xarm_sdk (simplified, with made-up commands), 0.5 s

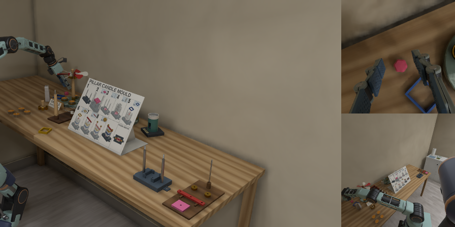R 829 -96 70, 39 -28 -88, -59 -81 -1, 55. Base. Camera -1291 -1215 798, 92 16 -36, 20 -98 7
arm.set_servo_cartesian([828.7, -95.7, 70.0, -179.5, -28.9, -36.6])
arm.set_gripper_position(339)
base.move(0.0, 0.0, 0.0)

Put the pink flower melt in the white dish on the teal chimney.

arm.set_servo_cartesian([829.0, -94.6, 61.6, -179.4, -29.0, -36.6])
base.move(0.0, 0.1, 0.0)
